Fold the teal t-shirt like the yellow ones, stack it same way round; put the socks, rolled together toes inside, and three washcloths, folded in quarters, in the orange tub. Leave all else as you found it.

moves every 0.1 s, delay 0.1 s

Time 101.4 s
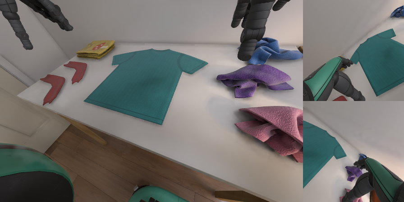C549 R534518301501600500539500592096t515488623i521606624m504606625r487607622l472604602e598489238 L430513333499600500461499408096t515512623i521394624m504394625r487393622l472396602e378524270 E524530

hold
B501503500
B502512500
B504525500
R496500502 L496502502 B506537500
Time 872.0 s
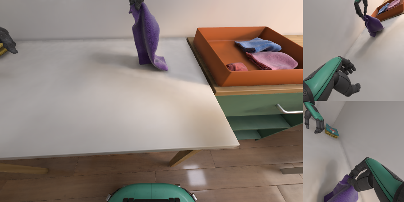C554 R490517359476595520423469556000t520537624i522553626m508550627r487547621l473549609e582502285 L399537322508599511447514416040t515480624i521426625m504426625r487425622l472423609e373536226 E500532

R514483515504516505500e506485491
R515485516504516505500e504488493
R514485516504515504500
R514487517504515504500
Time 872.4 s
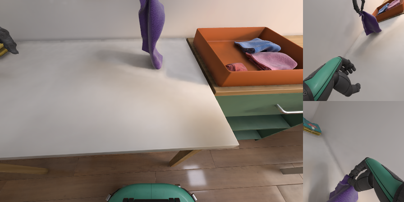C554 R495511365476592529438462569000t519537624i522553626m508550627r487547621l473549609e585497282 L399537322508599512447514416040t515480624i521426625m504426625r487425622l472423609e373536227 E500532

R515487518504516504500
R515490518505515503500
R514492519506514502500
R514492520506514502500
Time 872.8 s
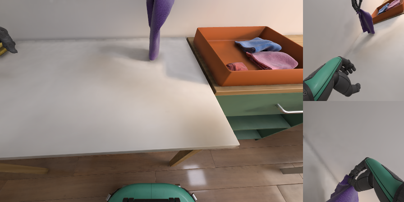C554 R502506374479589541459454579000t519537624i522553626m509551627r487547621l473549609e584493280 L399536322508599512447514416040t515480624i521426625m504426625r487425622l472423609e373536227 E500532

R513492521506514502500
R513493521505514501500e489493501
R513494520505513501500e490495501
R513494520506512501500e490498503
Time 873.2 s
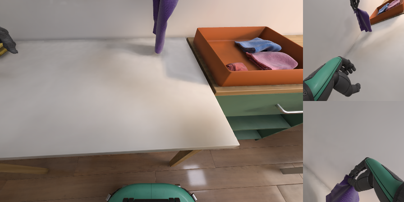C554 R508503384486585551477447582000t518537624i522553626m509551627r487547621l473549609e581492280 L399537322508599512447514416040t515480624i521426625m504426625r487425622l472423609e373536227 E500532

R512497520505511501500e489500504
R510496519505510501500
R509497517504509501500
R509498515504508501500
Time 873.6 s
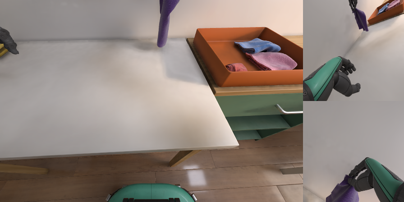C554 R512502392493581558489442581000t518537624i522553626m509551627r487547621l473549609e576491282 L399537322508599511447514416040t515480624i521426625m504426625r487425622l472423609e373536226 E500532

R508498513504507501500
R505499508502505500500
hold
hold
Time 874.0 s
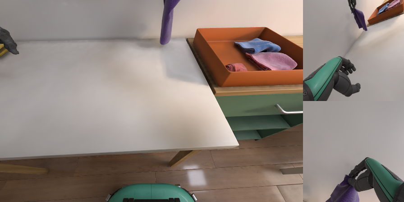C554 R516501398498579561497439579000t518537624i522553626m509551627r487547621l473549609e573492284 L399537322508599511447514416040t515480624i521426625m504426625r487425622l472423609e373536226 E500532

hold
hold
hold
hold
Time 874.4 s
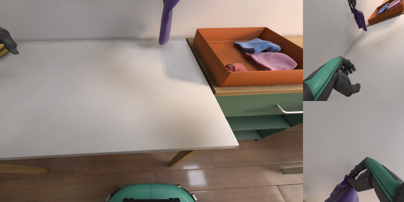C554 R516501398498579562497438579000t518537624i522553626m509551627r487547621l473549609e572492284 L399537322508599511447514416040t515480624i521426625m504426625r487425622l472423609e373536227 E500532

hold
hold
hold
hold
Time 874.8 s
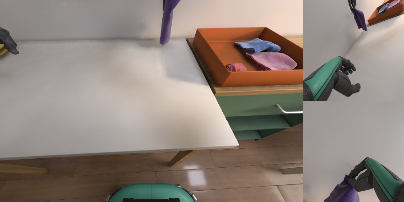C554 R516501398498579562497438579000t518537624i522553626m509551627r487547621l473549609e572492284 L399537322508599511447514416040t515480624i521426625m504426625r487425622l472423609e373536227 E500532

hold
hold
hold
hold
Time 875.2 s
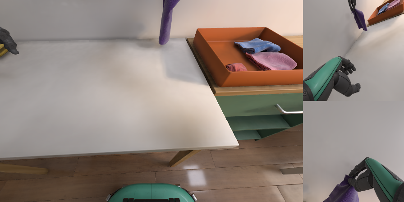C554 R516501398498579562497438579000t518537624i522553626m509551627r487547621l473549609e572492284 L399537322508599511447514416040t515480624i521426625m504426625r487425622l472423609e373536227 E500532

hold
hold
hold
hold
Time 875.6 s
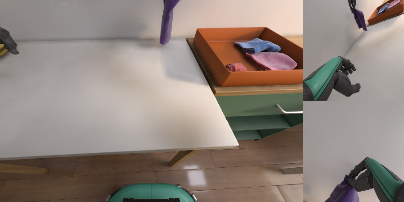C554 R516501398498579562497438579000t518537624i522553626m509551627r487547621l473549609e572492284 L399537322508599511447514416040t515480624i521426625m504426625r487425622l472423609e373536227 E500532

hold
hold
hold
hold
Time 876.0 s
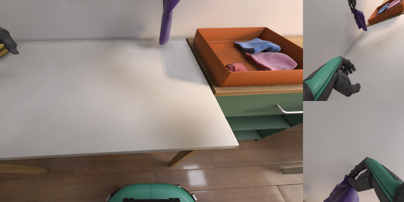C554 R516501398498579562497438579000t518537624i522553626m509551627r487547621l473549609e572492284 L399537322508599511447514416040t515480624i521426625m504426625r487425622l472423609e373536227 E500532

hold
hold
hold
hold
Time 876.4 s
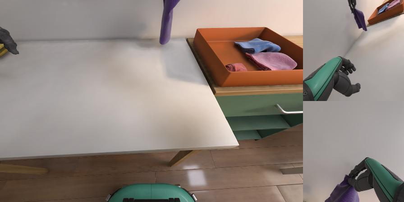C554 R516501398498579562497438579000t518537624i522553626m509551627r487547621l473549609e572492284 L399537322508599511447514416040t515480624i521426625m504426625r487425622l472423609e373536227 E500532

hold
hold
hold
hold
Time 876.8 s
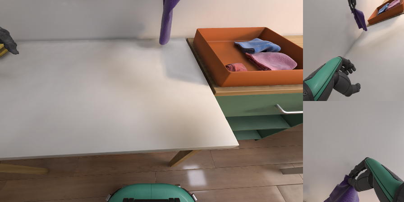C554 R516501398498579562497438579000t518537624i522553626m509551627r487547621l473549609e572492284 L399537322508599511447514416040t515480624i521426625m504426625r487425622l472423609e373536227 E500532

hold
hold
hold
hold
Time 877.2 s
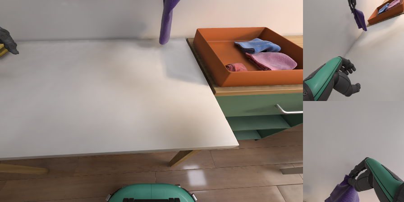C554 R516501398498579562497438579000t518537624i522553626m509551627r487547621l473549609e572492284 L399537322508599511447514416040t515480624i521426625m504426625r487425622l472423609e373536227 E500532

hold
hold
hold
hold
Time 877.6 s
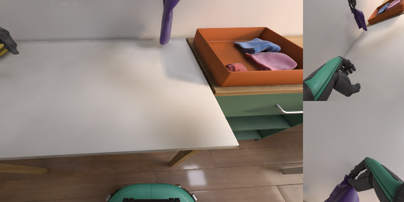C554 R516501398498579562497438579000t518537624i522553626m509551627r487547621l473549609e572492284 L399537322508599511447514416040t515480624i521426625m504426625r487425622l472423609e373536227 E500532

hold
hold
hold
hold
hold
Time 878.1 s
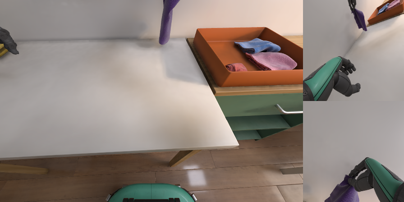C554 R516501398498579562497438579000t518537624i522553626m509551627r487547621l473549609e572492284 L399537322508599511447514416040t515480624i521426625m504426625r487425622l472423609e373536227 E500532

hold
hold
hold
hold
hold
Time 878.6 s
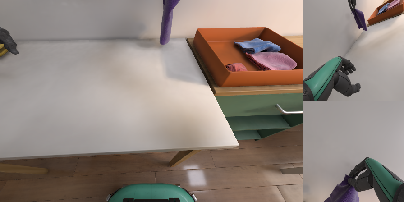C554 R516501398498579562497438579000t518537624i522553626m509551627r487547621l473549609e572492284 L399537322508599511447514416040t515480624i521426625m504426625r487425622l472423609e373536227 E500532

R498504500500501500500
R495510500499502500500
R492513499498503500500
R491513499498504500500
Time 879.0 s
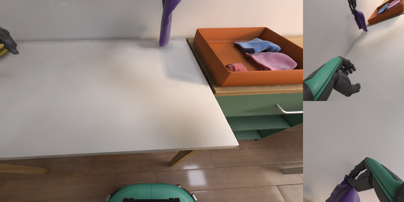C554 R514504398499580561499439580000t518537624i522553626m509551627r487547621l473549609e571493284 L399537322508599511447514416040t515480624i521426625m504426625r487425622l472423609e372536227 E500532

R490513499498504500500
R488513498498505500500e485501503
R486513497498506500500e482500503
R483513497498506501500e480501503
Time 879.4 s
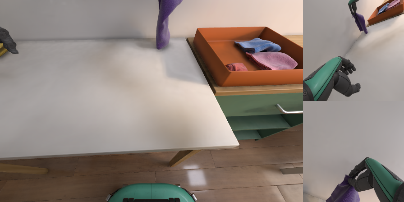C554 R510510397503581558505442581000t518537624i522553626m509551627r487547621l473549609e567493286 L399537322508599511447514416040t515480624i521426625m504426625r487425622l472423609e372536226 E500532

R482513496497506501500
R481515495497506500500
R480513495497506500500
R480514494497506500500
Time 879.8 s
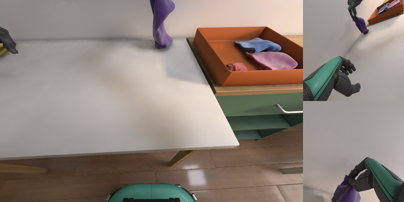C554 R503516395507584554511445583000t517537624i522553626m509551627r487547621l473549609e558495287 L399537322508599511447514416040t515480624i521426625m504426625r487425622l472423609e373536227 E500532

R481515492497504500500
R481515490497503501500
R482516488497503501500
R482516486497503501500
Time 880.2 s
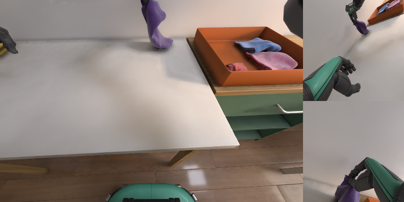C554 R494523391510586549518450585000t517537624i522553626m509551627r487548621l473549609e549497288 L399537322508599511447514416040t515480624i521426625m504426625r487425622l472423609e373536227 E500532

R482516484497502500500e490508502 Le500500499
R483516483496502500500e493511502
R484516483496501501500e497512503
R486516482496499501500e502514505
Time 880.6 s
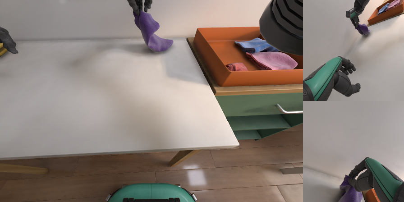C554 R487530385511589545521454586000t517537624i522553626m509551627r487548621l473549609e545501289 L399537322508599512447514416040t515480624i521426625m504426625r487425622l472423609e373536227 E500532

R487515481496497500500e506512504
R488515479496497500500
R489515478496497501500
R489514478497497501500
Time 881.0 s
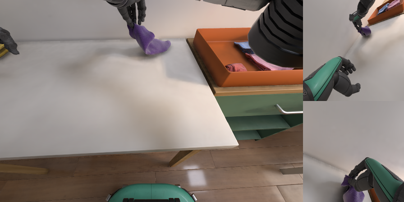C554 R481538376508591540518459589000t517537624i522553626m509551627r487548621l473549609e547506291 L399537322508599511447514416040t515480624i521426625m504426625r487425622l472423609e373536227 E500532

R490513478497497501500
R491513477496497501500
R491512477496497500500
R491511478496497500500e502499500
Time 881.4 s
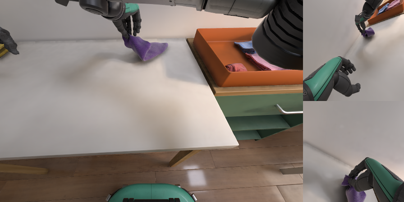C554 R476543366505593536514464592000t517537624i522553626m509551627r487548621l473549609e549507292 L399537322508599511447514416040t515480624i521426625m504426625r487425622l472423609e373536227 E500532

R491510478496497500500
R492509478497497500500
R492509478497497500500
R493508479497497500500
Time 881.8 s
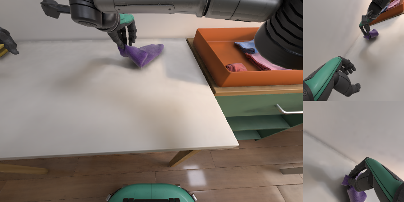C554 R472548356504595532510468594000t517537624i522553626m509551627r487548621l473549609e551507292 L399537322508599511447514416040t515480624i521426625m504426625r487425622l472423609e373536227 E500532

R493507480497497501500
R494507481497497500500
R495507482497498500500e500499500
R495506482498498500500e500499500
